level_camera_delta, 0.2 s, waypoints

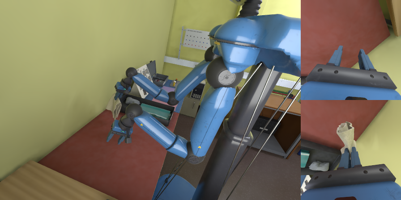R -170 496 955, -40 91 12, -82 -30 -48, 9. L -113 555 600, -40 91 14, -91 -37 -22, 50. Base. Camera 704, 6 45 89, 99 -14 0

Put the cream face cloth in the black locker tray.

R505493528494516507496 L500500500 B500500500
